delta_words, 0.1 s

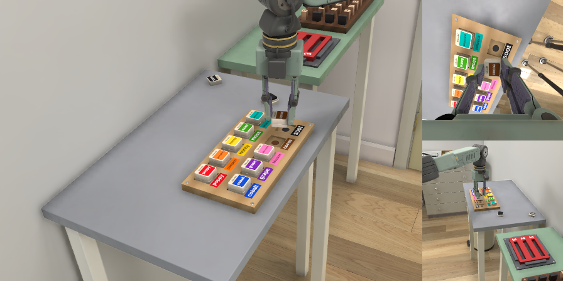R 96 547 865, 0 100 0, 97 0 -23, 32. Camera 624, -5 57 82, 100 8 0

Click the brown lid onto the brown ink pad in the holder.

R left 8 down 1 near 11 cw 9 close 9
